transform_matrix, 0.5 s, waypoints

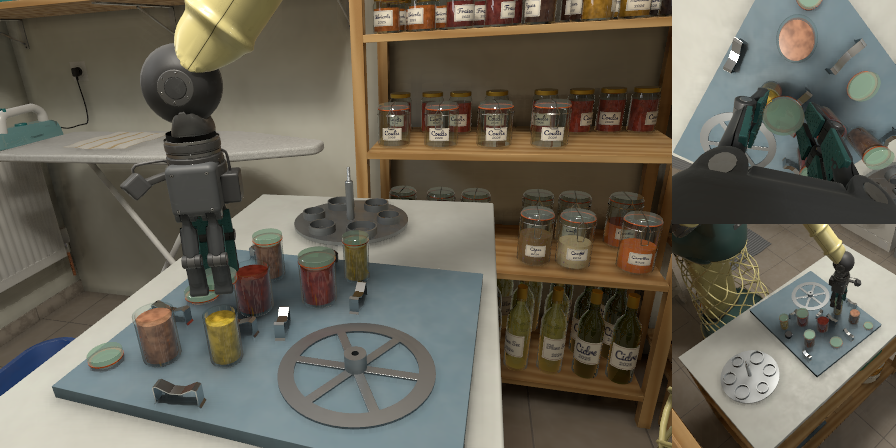R 816 -57 136, 0 0 -100, 13 -99 0, 49. Base. Camera 614 481 410, 7 -93 -37, -100 -6 -6
matrix: 0.992 0.126 -0.002 0.816 0.126 -0.992 0.001 -0.057 -0.002 -0.002 -1.000 0.136; gripper: 0.049
base: 0.000 0.000 0.000

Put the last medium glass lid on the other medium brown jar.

matrix: 0.991 0.133 0.009 0.892 0.133 -0.991 0.002 -0.037 0.009 0.000 -1.000 0.137; gripper: 0.040
